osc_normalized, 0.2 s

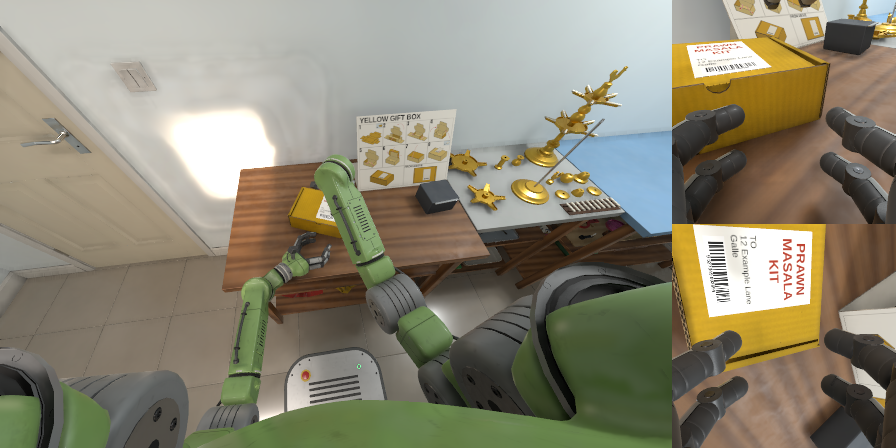R 598 -108 938, 44 -19 -88, 81 -34 48, 56, tips 19 -36 147, 18 36 146, -18 35 147, -18 -35 147. L 502 -9 831, 63 -75 -19, -77 -64 0, 55, tips 18 36 147, 18 -35 147, -18 -36 147, -18 35 147. Base. Head -8 55. Camera 104 -9 1518, 57 -8 -82, -14 -99 0

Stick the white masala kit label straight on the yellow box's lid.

[-0.053, -0.277, 0.096, 0.007, 0.009, 0.082, 0.05, 0.000, 0.000, 0.000, 0.000, 0.000, 0.000, 0.000, 0.000, 0.000, 0.000, 0.000, 0.000, -0.035, 0.184, 0.093, 0.002, 0.004, 0.002, 0.05, 0.000, 0.000, 0.000, 0.000, 0.000, 0.000, 0.000, 0.000, 0.000, 0.000, 0.000, 0.000, 0.000, 0.000, 0.000, 0.000, 0.000]
